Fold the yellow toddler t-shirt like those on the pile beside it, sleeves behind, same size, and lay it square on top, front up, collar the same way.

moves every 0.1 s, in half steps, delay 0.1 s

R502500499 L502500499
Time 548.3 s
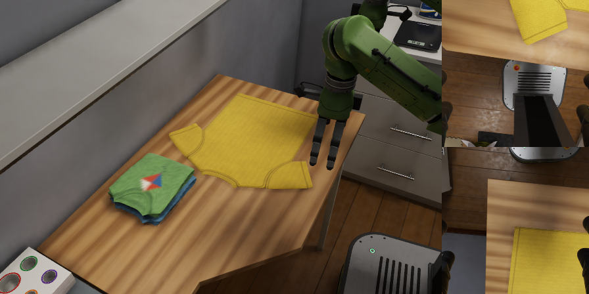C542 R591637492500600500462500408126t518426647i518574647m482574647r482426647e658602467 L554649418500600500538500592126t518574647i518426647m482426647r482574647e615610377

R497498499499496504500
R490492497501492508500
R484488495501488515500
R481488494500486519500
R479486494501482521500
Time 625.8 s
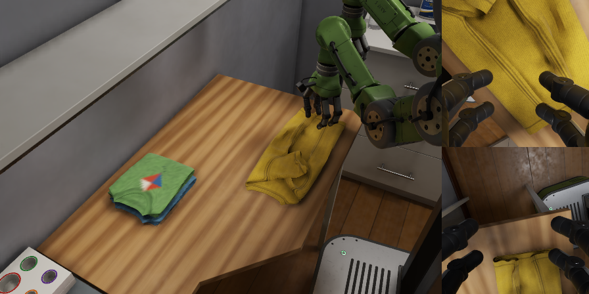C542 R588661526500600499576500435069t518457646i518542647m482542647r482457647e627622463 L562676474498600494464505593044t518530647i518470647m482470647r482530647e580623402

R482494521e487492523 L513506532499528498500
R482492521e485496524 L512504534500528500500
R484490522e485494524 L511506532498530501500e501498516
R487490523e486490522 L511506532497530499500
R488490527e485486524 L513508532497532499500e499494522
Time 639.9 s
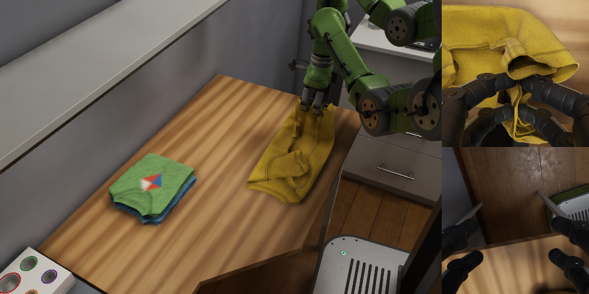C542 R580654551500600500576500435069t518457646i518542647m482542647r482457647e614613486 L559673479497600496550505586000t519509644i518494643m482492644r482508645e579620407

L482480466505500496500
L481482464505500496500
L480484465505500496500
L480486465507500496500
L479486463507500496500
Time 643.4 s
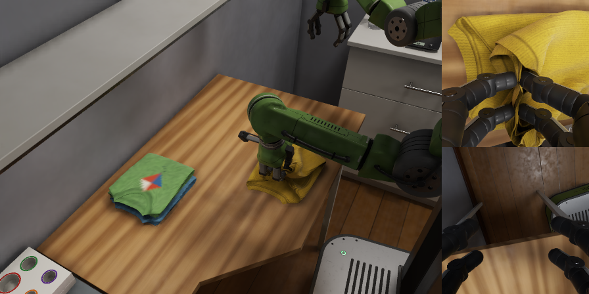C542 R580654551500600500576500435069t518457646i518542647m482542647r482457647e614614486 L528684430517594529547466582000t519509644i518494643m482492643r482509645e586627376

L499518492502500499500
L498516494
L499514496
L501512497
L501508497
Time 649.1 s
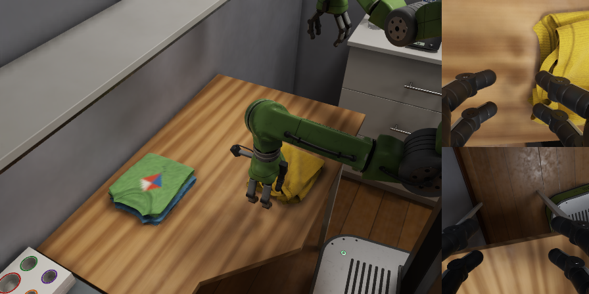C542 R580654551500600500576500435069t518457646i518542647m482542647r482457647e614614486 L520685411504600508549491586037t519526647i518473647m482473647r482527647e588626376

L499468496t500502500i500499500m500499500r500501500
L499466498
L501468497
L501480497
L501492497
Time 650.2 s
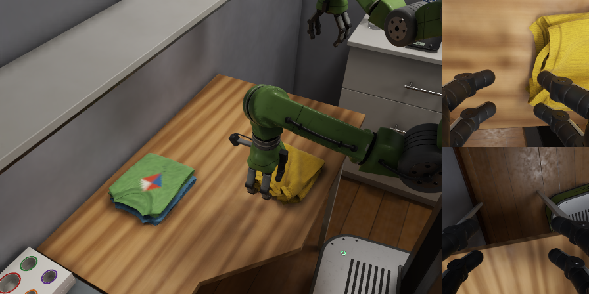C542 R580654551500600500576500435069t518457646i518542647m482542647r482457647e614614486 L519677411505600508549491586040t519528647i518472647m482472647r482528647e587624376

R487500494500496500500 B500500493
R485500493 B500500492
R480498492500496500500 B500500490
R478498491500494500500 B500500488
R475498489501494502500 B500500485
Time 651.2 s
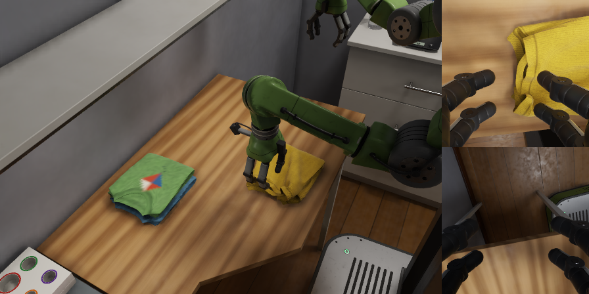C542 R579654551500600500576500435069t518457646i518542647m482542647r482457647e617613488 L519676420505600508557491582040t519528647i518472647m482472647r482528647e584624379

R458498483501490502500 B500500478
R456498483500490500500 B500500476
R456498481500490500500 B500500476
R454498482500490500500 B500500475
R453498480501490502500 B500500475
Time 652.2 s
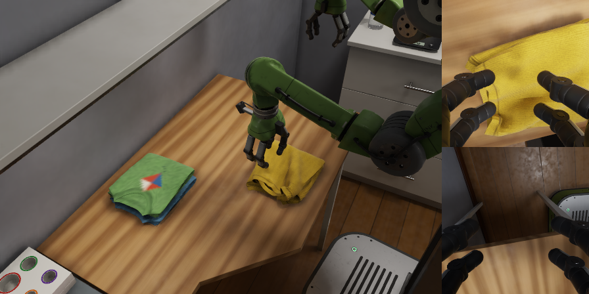C542 R579654551500600500577500436069t518457646i518542647m482542647r482457647e621613490 L522677437506600507569491572040t519528647i518472647m482472647r482528647e578624387

R456498481501490502500 B500500476
R456498481501490502500 B500500477
R458498481500490500500 B500500477
R458500483498490501500 B500500478
R461498486498492501500 B500500479
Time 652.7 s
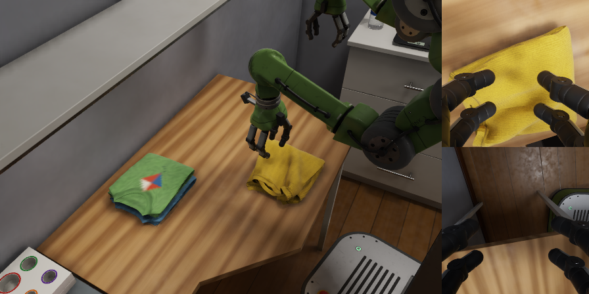C542 R578654551500600500577500436069t518457646i518542647m482542647r482457647e622613491 L524677446507600506576491565040t519528647i518472647m482472647r482528647e576624391

R464498487501492502500 B500500481
R468498486501494502500 B500500482
R472498486500494500500 B500500483
R473498488500494500500 B500500485
R475498489500494500500 B500500487
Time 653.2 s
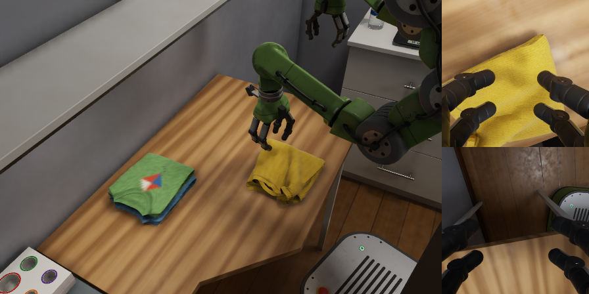C542 R578654551500600500577500436069t518457646i518542647m482542647r482457647e623612492 L527677453508600505580491559040t519528647i518472647m482472647r482528647e575624394

R480498490501496502500 B500500489
R482498491501496502500 B500500490
R487498494 B500500492
R492498494500498500500 B500500494
R494500496500498500500
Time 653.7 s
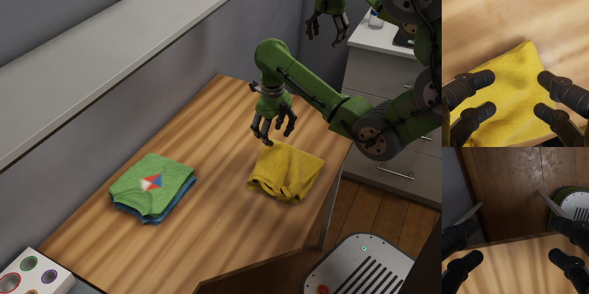C542 R578654551500600500577500436069t518457646i518542647m482542647r482457647e624611492 L528677457508600505582491556040t519528647i518472647m482472647r482528647e574624396

hold
hold
hold
L508500499499496503500t500499500
L516500499497494503500
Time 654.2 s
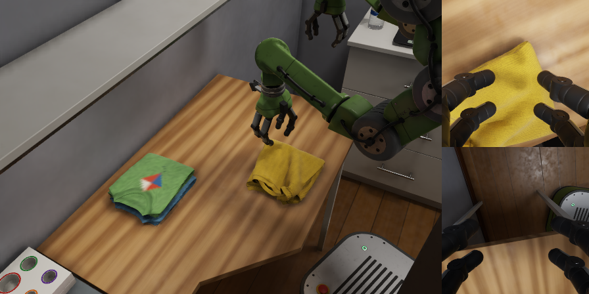C542 R578654551500600500577500436069t518457646i518542647m482542647r482457647e624611492 L528677457508600505582491556040t519528647i518472647m482472647r482528647e574624396

L521502499495492504500
L521502499494492506500t500501500
L523504499494490506500t500501500
L523504499494488506500
L523504499494488506500
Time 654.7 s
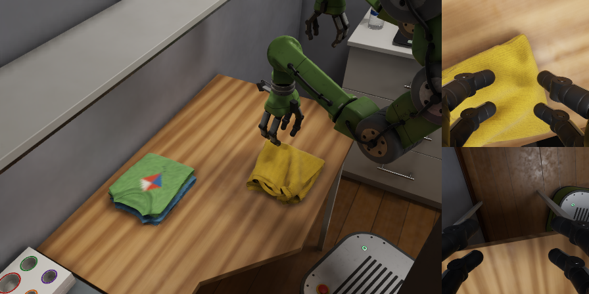C542 R578654551500600500577500436069t518457646i518542647m482542647r482457647e624611492 L533677457503600501578498563040t519528647i518472647m482472647r482528647e575624394

L523504499492488507500i500499500m500499500r500501500
L525506500492486507500
L523508500491486510500
L523508500491486510500
L523508499492486507500
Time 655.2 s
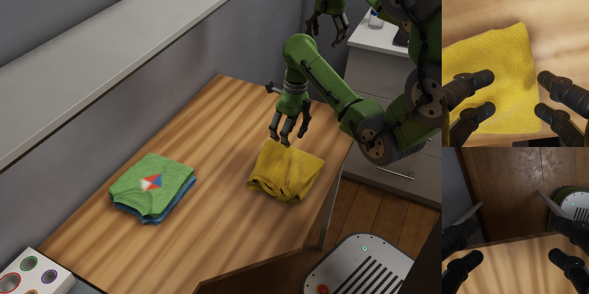C542 R578654551500600500577500436069t518457646i518542647m482542647r482457647e624611492 L539679457495600493570508571041t519528647i518472647m482472647r482528647e575624393

L521510499492486507500
L518510498492486509500
L516510499492486509500
L516510499492486507500
L513512500494488506500
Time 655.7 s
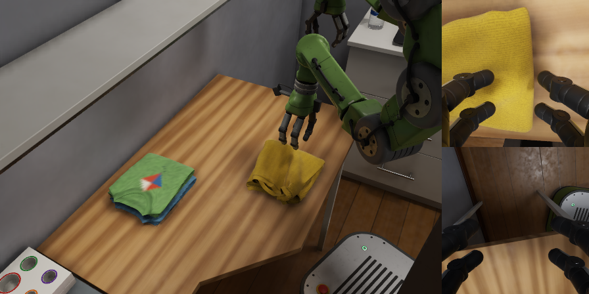C542 R578654551500600500577500436069t518457646i518542647m482542647r482457647e624611492 L544682457489598485559519579041t519528647i518472647m482472647r482528647e574625393

L510512499494490506500
L508512499495492504500
L508512497495492504500
L504512499497494503500
L502512499499496503500
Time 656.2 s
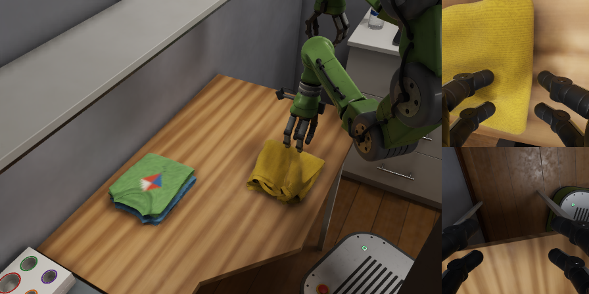C542 R578654551500600500577500436069t518457646i518542647m482542647r482457647e624611492 L546685457486597478551526582041t519528647i518472647m482472647r482528647e574626396

L502514499498498501500
L501514497
L501514497
L501514497
L499516498
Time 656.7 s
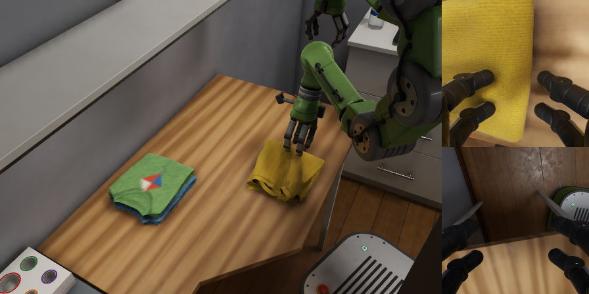C542 R578654551500600500577500436069t518457646i518542647m482542647r482457647e624611492 L546689457486596477550527582041t519528647i518472647m482472647r482528647e573627397

L499514496502500499500
L499514496
L501514496
L499512498
L501512496
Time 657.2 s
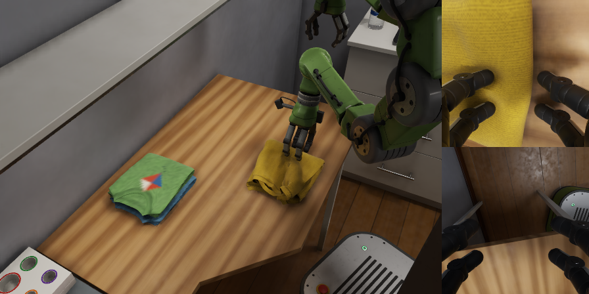C542 R578654551500600500577500436069t518457646i518542647m482542647r482457647e624611492 L546692457487596477550526583041t519528647i518472647m482472647r482528647e573628396

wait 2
Lt500501500
Lr500501500
hold
Lt499500500i500502499m500502499r500499499
L499502496498502501500t500492498i500512497m500513496r500488497
L498502494497502503500t500483495i500524492m500525492r500476492
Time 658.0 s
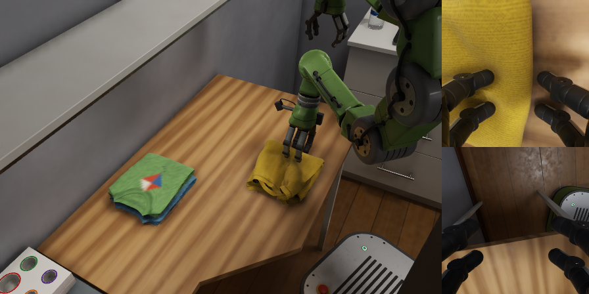C542 R578654551500600500577500436069t518457646i518542647m482542647r482457647e624611492 L545694457487597478550526583040t519528646i518472647m482472647r482528646e574628396

L498502494495500504500t500475490i500535484m500535484r500465484
L501500496495500504500t500479492i500529487m500529487r500471487
L499498498495500504500t500491498i500513496m500516494r500484495
L499498496493500504500t500494499i500509498m500512496r500488497
L499500496493500504500t500498500i500502500m500505499r500495499
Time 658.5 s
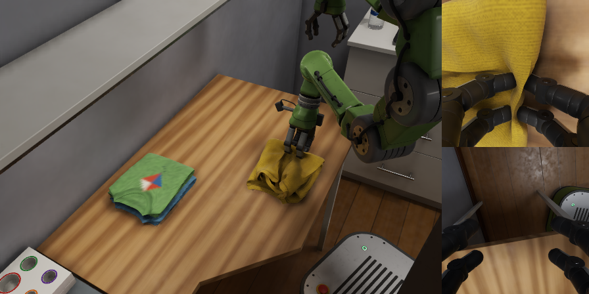C542 R578654551500600500577500436069t518457646i518542647m482542647r482457647e624611492 L545694456484595474550531581000t518511642i518494640m482492642r482509641e573628397

L498502494493500504500t500504503i500493504m500496503r500504503
L500502494493500504500t500507504i500488505m500491504r500510504
L500500494491500505500t500505503i500490504m500493503r500508503
L499500496491500505500m500494502r500505502
L499502496489500506500i500500501m500499500r500501500
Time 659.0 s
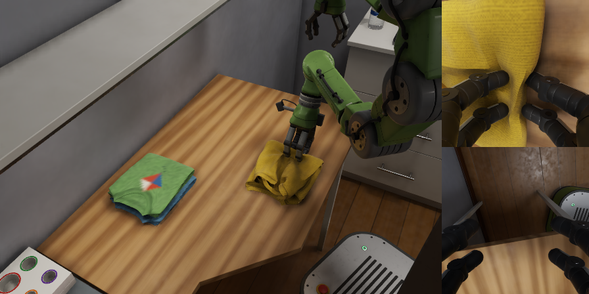C542 R578654551500600500577500436069t518457646i518542647m482542647r482457647e624611492 L544694455480592468548538579015t518516646i518485646m482485646r482516646e573628400

L498502494487500506500t500494498i500510497m500510497r500491497
L498502494485500507500t500486494i500521491m500521491r500479491
L499502496486500509500t500478489i500532482m500532483r500468483
L499500496488500508500t500476486i500533478m500534477r500466478
L500500494491500505500m500533478
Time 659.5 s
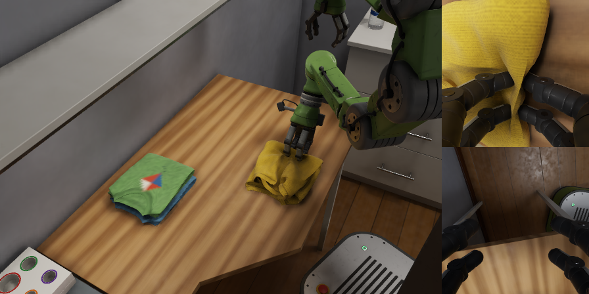C542 R578654551500600500577500436069t518457646i518542647m482542647r482457647e624611492 L544694454474587458546549574001t518509644i518493643m482492643r482509643e572627405

L499498496t500475485i500535475m500536475r500464475
L499498496t500474484i500536474m500537474r500463474
L499498496
hold
hold
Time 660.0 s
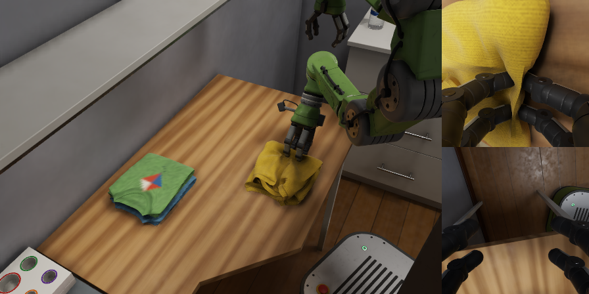C542 R578654551500600500577500436069t518457646i518542647m482542647r482457647e624611492 L543694453472585454544553572000t518508644i518493643m482492643r482509643e572626406

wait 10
R499498496498500501500 L501494497502500499500
R498498494496498501500 L501488497504500499500
R500498494497498503500 L499484498504500499500
R500498494497498503500 L499484498504500499500
R500498494497498503500 L499482498503500497500
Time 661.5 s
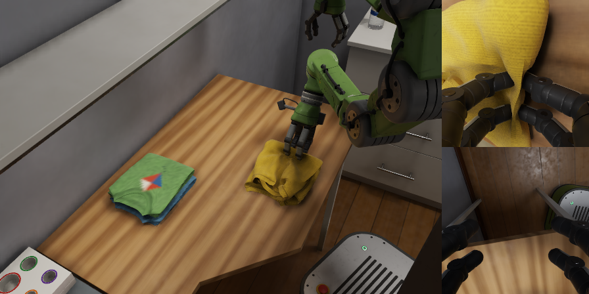C542 R578654550499600498578500437069t518457646i518542647m482542647r482457647e624611492 L543692453473586456545552573000t518508644i518493643m482492643r482509643e572626405

R498498494495498504500 L499480498503498497500
R498500494495498504500 L499480498503498497500
R498500494495498504500 L500478500506500498500
R500498494495498504500 L499478498
R499498492493498504500 L499478498503500497500
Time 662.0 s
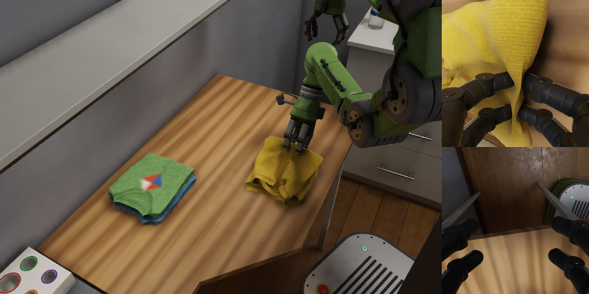C542 R577654549496600494579499438069t518457646i518542647m482542647r482457647e624611493 L543687453475588459546548575000t518508644i518493643m482492643r482509643e572625403

R497498492493496504500 L499476498505500496500
R497498492493496504500 L500476500505500496500
R497498492493498504500 L498476501505500496500
R499500492493498504500 L498474501505500496500
R499500492493496504500 L497474499505498496500
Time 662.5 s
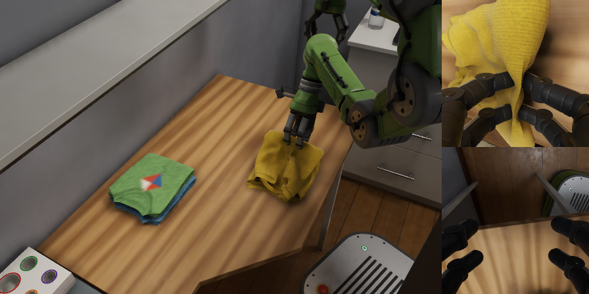C542 R576654547492599488580499440069t518457646i518542647m482542647r482457647e625610494 L543682453478590463547543577000t518508644i518493643m482492643r482509643e572622401

R499498492493496504500 L497474499506498498500
R497498492494498506500 L497474499506500498500
R497498492494498506500 L497472499505500496500
R497500492493496504500 L498472501505500496500
R497498491493496504500e498498505 L496472501507500496500e501482496
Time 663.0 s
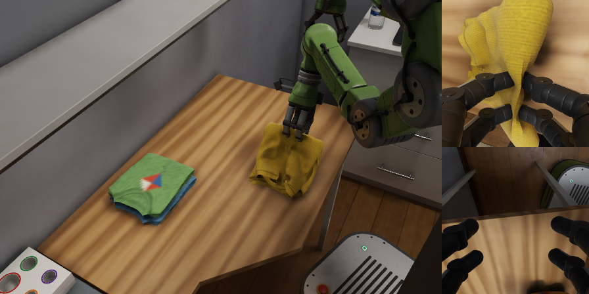C542 R575654546488598481582499443069t518457646i518542647m482542647r482457647e625610495 L542675454481593468548537579000t518508644i518493643m482493643r482509643e573620399

R497498491491496505500e499502503 L498474501507500496500e501480496
R497498492492496507500 L496472501507500496500
R499500492493498504500 L496474501507498496500
R499500492493498504500 L495472504507498496500
R497498492493496504500 L497472503507500496500
